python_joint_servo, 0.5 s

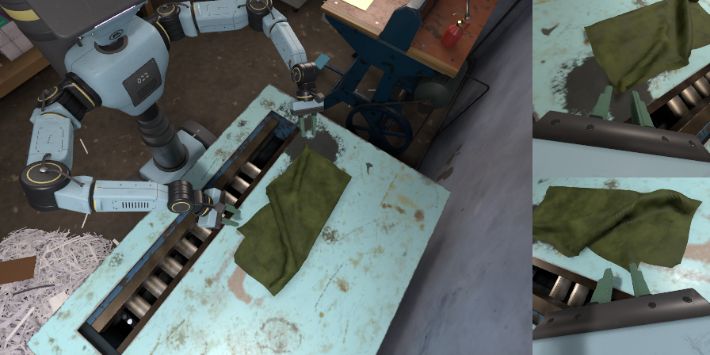R joints 113 37 -124 89 -87 31 24, 626 -172 922, 58 34 -74, 50 -87 0, 30. L joints 99 46 -104 76 -69 42 -20, 643 244 921, 52 -45 -73, -66 -75 0, 32. Torso joints 172. Camera 814 -338 1803, -20 35 -91, 81 58 5
right.servo_j([1.968, 0.654, -2.163, 1.549, -1.522, 0.545, 0.415])
right.gripper.move(0.030)
left.servo_j([1.725, 0.811, -1.824, 1.327, -1.200, 0.730, -0.340])
left.gripper.move(0.032)
torso.move(0.172)

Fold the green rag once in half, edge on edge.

right.servo_j([1.940, 0.731, -2.115, 1.534, -1.413, 0.575, 0.194])
left.servo_j([1.742, 0.811, -1.835, 1.334, -1.214, 0.744, -0.310])
